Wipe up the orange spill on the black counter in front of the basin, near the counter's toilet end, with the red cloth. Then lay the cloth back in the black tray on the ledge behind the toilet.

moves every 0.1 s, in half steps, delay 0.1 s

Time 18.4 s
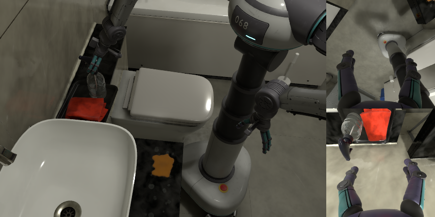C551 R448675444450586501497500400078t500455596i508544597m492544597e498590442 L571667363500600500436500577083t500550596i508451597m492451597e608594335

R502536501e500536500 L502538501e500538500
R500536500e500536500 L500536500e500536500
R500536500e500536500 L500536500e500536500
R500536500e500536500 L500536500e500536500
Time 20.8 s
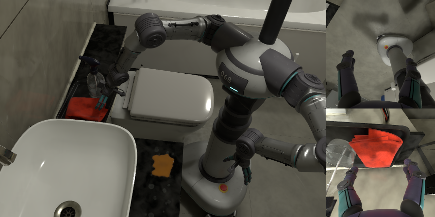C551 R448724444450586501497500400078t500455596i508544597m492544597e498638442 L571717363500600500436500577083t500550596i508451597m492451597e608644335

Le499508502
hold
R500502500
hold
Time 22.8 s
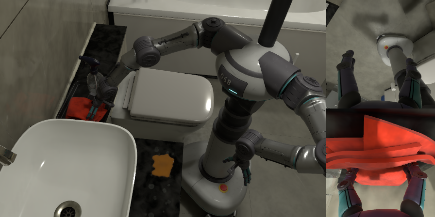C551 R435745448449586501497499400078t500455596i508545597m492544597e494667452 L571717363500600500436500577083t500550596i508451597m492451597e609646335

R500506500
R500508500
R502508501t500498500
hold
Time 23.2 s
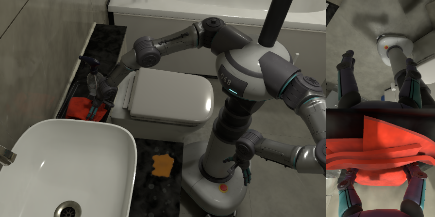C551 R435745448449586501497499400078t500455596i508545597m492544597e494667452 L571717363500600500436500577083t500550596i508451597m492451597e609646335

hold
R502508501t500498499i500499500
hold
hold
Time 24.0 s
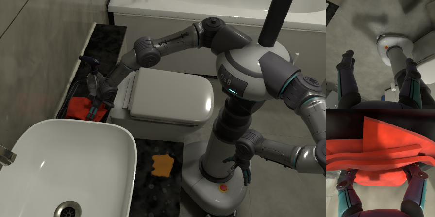C551 R435745448449586501497499400079t500455596i508545596m492544597e494668452 L571717363500600500436500577083t500550596i508451597m492451597e609646335

Rt500503500i500495501m500498500
Rt500505501i500494501m500495500
Rt500505500
Rt500505501i500493501m500495500
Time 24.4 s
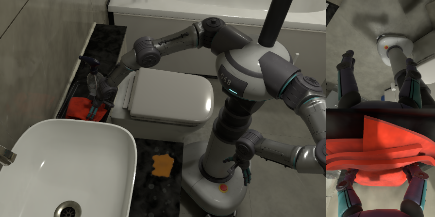C551 R435745448449586501497499400076t500456596i508544596m492542597e494668452 L571717363500600500436500577083t500550596i508451597m492451597e609646335

Ri500493501m500495500
Rt500504501i500493501m500495500
Ri500492501m500494500
Rt500505500m500494500
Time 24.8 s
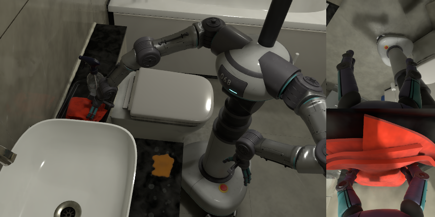C551 R435745448449586501497499400072t500457596i508542596m492539596e494668452 L571717363500600500436500577083t500550596i508451597m492451597e609646335

Ri500492501m500494500
Ri500492501m500494500
Rt500505501i500492501m500494501
Rt500506501i500492501m500494500
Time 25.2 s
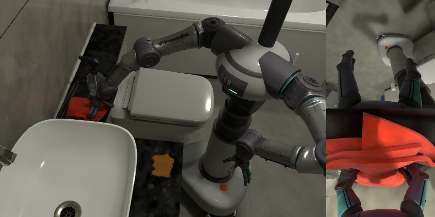C551 R435745448449586501497499400066t500459595i508539596m492535596e494668452 L571717363500600500436500577083t500550596i508451597m492451597e609646335

Ri500492501m500494500
Ri500492501
Rt500506500i500492501m500494500
hold
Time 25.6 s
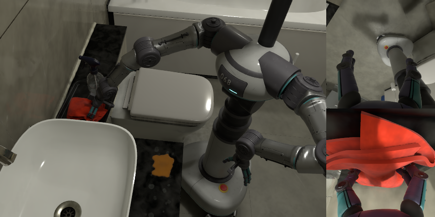C551 R435745448449586501497499400061t500461595i508535596m492531596e494668452 L571717363500600500436500577083t500550596i508451597m492451597e609646335

Rt500506501i500493501m500494500
Rt500506501i500493501
Rt500506501i500493501m500495500
Rt500506501m500495500
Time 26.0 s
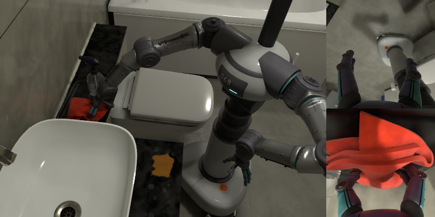C551 R435745448449586501497499400055t500464595i508532596m492528596e494668452 L571717363500600500436500577083t500550596i508451597m492451597e609646335

Rt500506500i500494501m500495500
Rt500507500i500494501m500495500
Ri500494501m500495500
Rt500506501m500495500
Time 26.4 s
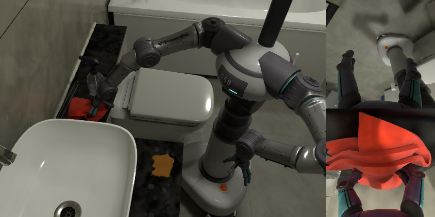C551 R435745448449586501497499400050t500466595i508530596m492525597e494668452 L571717363500600500436500577083t500550596i508451597m492451597e609646335

Rt500506501m500495500
Ri500495501m500495500
Rm500495500
Rt500506500i500495501m500495500
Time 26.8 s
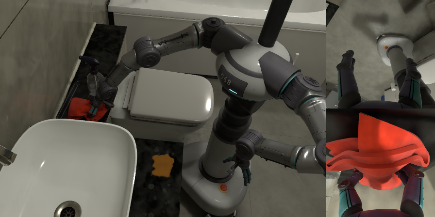C551 R435745448449586501497499400046t500469596i508529596m492524597e494668452 L571717363500600500436500577083t500550596i508451597m492451597e609646335

Rm500494500
Ri500498500
Ri500500501m500494499
Rt500505500m500493499
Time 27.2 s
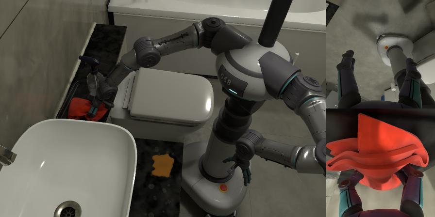C551 R435745448449586501497499400044t500470596i508528596m492522598e494668452 L571717363500600500436500577083t500550596i508451597m492451597e609646335

hold
Ri500499500
Rt500505500
hold
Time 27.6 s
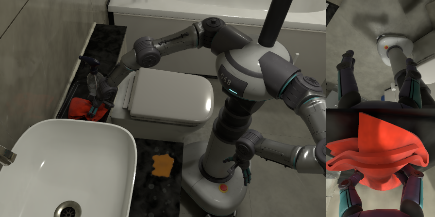C551 R435745448449586501497499400043t500470596i508528596m492521597e494668452 L571717363500600500436500577083t500550596i508451597m492451597e609646335

Rt500501500
Ri500500501
hold
Rt500501500
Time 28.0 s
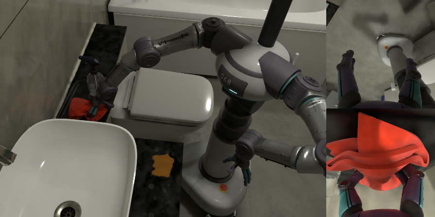C551 R435745448449586501497499400044t500470596i508528596m492521597e494668452 L571717363500600500436500577083t500550596i508451597m492451597e609646335

Rt500505500i500496501m500495499
Rt500520496i500485498m500485495
Rt500532489i500476494m500476490
Rt500535484i500472491m500472487
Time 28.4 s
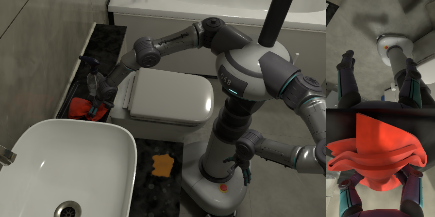C551 R435745448449586501497499400033t500475595i508523596m492517596e494668452 L571717363500600500436500577083t500550596i508451597m492451597e609646335

Rt500530485i500476492m500474488
Rm500474488
hold
Rt500527486i500480493
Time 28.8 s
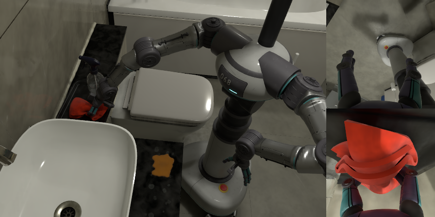C551 R435745448449586501497500400020t500482594i508514594m492513595e494668452 L571717363500600500436500577083t500550596i508451597m492451597e609646335

Rm500475488
R503498500i500480492
R505478497t500528485m500474488
R508454494m500474487
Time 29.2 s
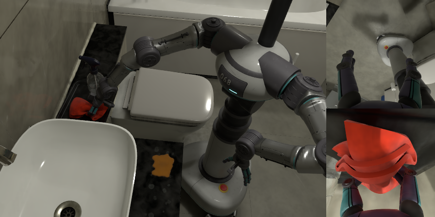C551 R435744448450586501497500400020t500482594i508514595m492513596e494667452 L571717363500600500436500577083t500550596i508451597m492451597e609646335

R513428490i500480491
R526416488500498500500t500528484m500474486
R544418482500490500500
R563426478500480500500
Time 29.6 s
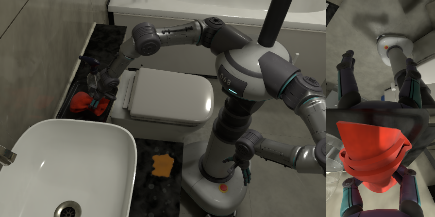C551 R440729445450586500499499400019t500482594i508514595m492513596e494651448 L571717363500600500436500577083t500550596i508451597m492451597e609646335

R580438473501472498500
R588448470501466498500
R592450468500466500500
R594450469500466500500t500528484i500479490m500473486
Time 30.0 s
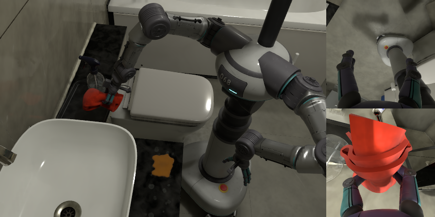C551 R457716438451586489520499402019t500483594i508514595m492513596e501631444 L571717363500600500436500577083t500550596i508451597m492451597e609646335

R594452469501466498500
R592454468501464498500
R593454464500464500500
R591458457500464500500
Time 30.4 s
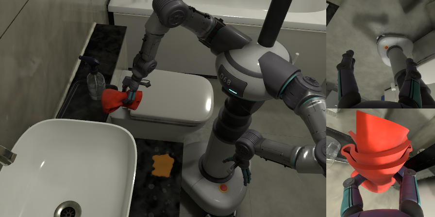C551 R477706431455586477544499410019t500484594i508514596m492513597e512617441 L571717363500600500436500577083t500550596i508451597m492451597e609646335

R588466448502462501500
R581474441503462500500m500472485
R576482431501462498500i500478489
R570490423500460500500
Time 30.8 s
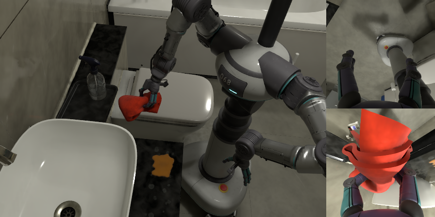C551 R495699418462587467566500425018t500484594i508514596m492513597e526609436 L571717363500600500436500577083t500550596i508451597m492451597e609646335

R564498415500460500500
R560504410500462500500m500472484
R556506409500462500500
R551510415500464500500
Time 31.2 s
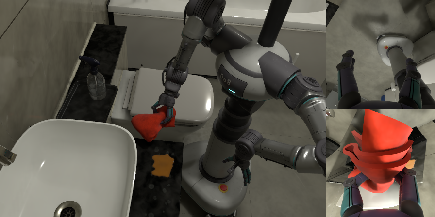C551 R509699399473587458584501446018t500485593i508515596m492513597e536609430 L571717363500600500436500577083t500550596i508451597m492451597e609646335

R539514429498470499500
R527518447498476499500
R514524462500482500500i500477489e483526480
R503530471502488501500e477528481
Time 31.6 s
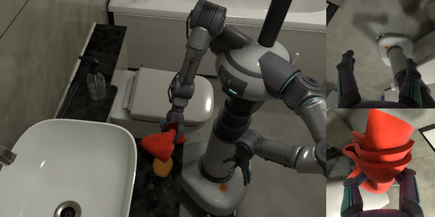C551 R516702385482586453593500464017t500485593i508515596m492513597e537614424 L571717363500600500436500577083t500550596i508451597m492451597e609646335

R500532479500490500500
R497526485500492500500
R498512493500494500500
Rt500525486
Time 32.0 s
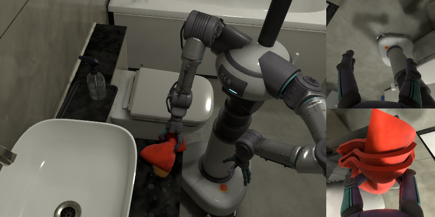C551 R516708381485586452595500469017t500486593i508515596m492513597e533620420 L571717363500600500436500577083t500550596i508451597m492451597e609646335

R500504500
hold
R498504496
R496504483
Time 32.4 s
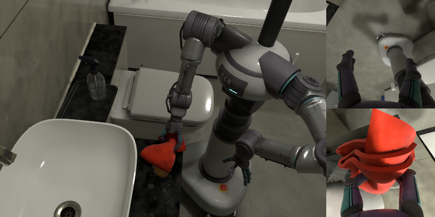C551 R516708381485586452595500470017t500486593i508515596m492513597e533620420 L571717363500600500436500577083t500550596i508451597m492451597e609646335

R493502471
R493502462
R492504459
R491504461
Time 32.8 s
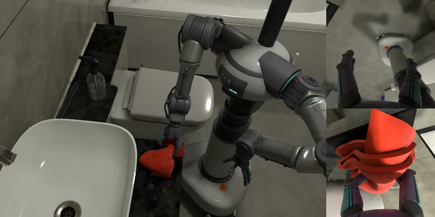C551 R515708375485586452595500470017t500486593i508515596m492513597e532622419 L571717363500600500436500577083t500550596i508451597m492451597e609646335

R491504461
R491504458
R492504459
R491504461
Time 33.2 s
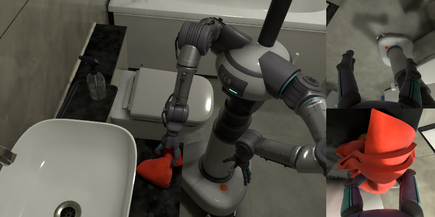C551 R512708366485586452595500470017t500486593i508515596m492513597e530626418 L571717363500600500436500577083t500550596i508451597m492451597e609646335

R491504461
R491504458
R495504462
R506504465
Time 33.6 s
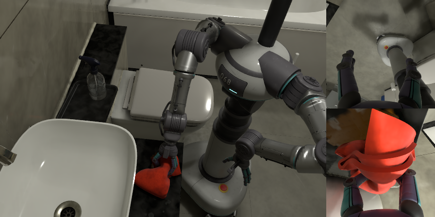C551 R511708357485586452595500470017t500486593i508515596m492513597e528631416 L571717363500600500436500577083t500550596i508451597m492451597e609646335

R517504477
R521504500
R520504520
R514504533
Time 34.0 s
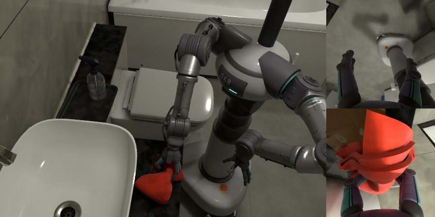C551 R513708355485586452595500470017t500486593i508515596m492513597e530633414 L571717363500600500436500577083t500550596i508451597m492451597e609646335

R508504541
R502504544
R502504535
R500504518
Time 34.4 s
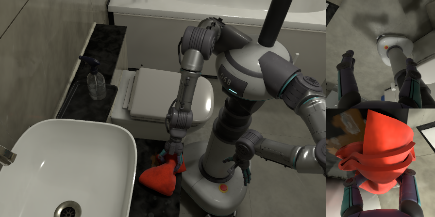C551 R515708362485586452595500470017t500486593i508515596m492513597e532628415 L571717363500600500436500577083t500550596i508451597m492451597e609646335

hold
hold
R499504504
R498504514
